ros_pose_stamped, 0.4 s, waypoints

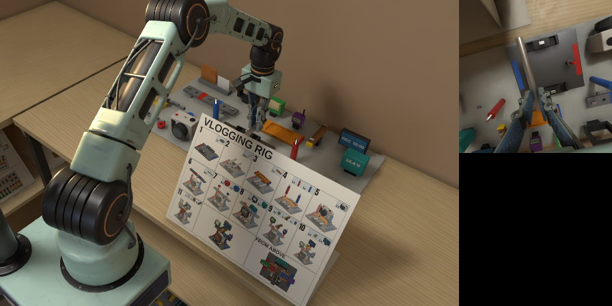R 649 73 116, 0 -1 -100, -1 100 -1, 13. Base. Camera -199 -425 912, 60 41 -69, 61 -79 5
pose: {position: {x: 0.6488, y: 0.0730, z: 0.1158}, orientation: {x: 0.006, y: -1.000, z: 0.004, w: 0.001}}
gripper: {position: 0.0134}
base: {forward: 0.0000, left: 0.0000, turn_left: 0.000}

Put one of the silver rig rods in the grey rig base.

pose: {position: {x: 0.6487, y: 0.0878, z: 0.0664}, orientation: {x: 0.006, y: -1.000, z: 0.003, w: 0.000}}
gripper: {position: 0.0000}
base: {forward: -0.0001, left: 0.0001, turn_left: 0.000}
